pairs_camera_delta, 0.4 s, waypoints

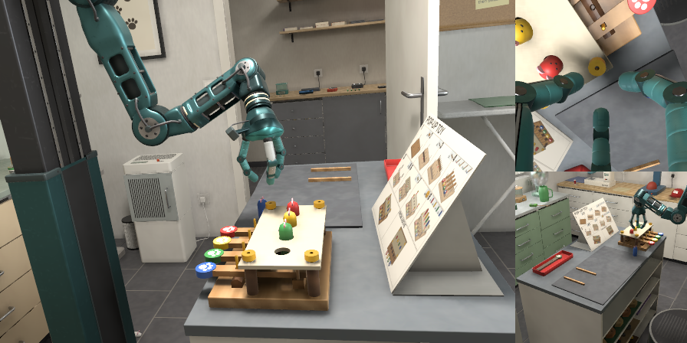R 21 9 996, 10 96 27, -26 -24 94, 41, tips 0 -29 152, 25 15 152, -25 15 153. Base. Camera 466, -10 -96 -28

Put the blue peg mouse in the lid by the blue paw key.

position x=-12 y=+42 z=+134 rotation rx=+0.6 ry=+2.4 rz=+0.8 grip=-1 thumb thumb_x=+0 thumb_y=+0 thumb_z=+0 index index_x=+0 index_y=+0 index_z=+0 middle middle_x=+0 middle_y=+0 middle_z=+0 | base forward=+0 left=+0 turn_left=+0.0
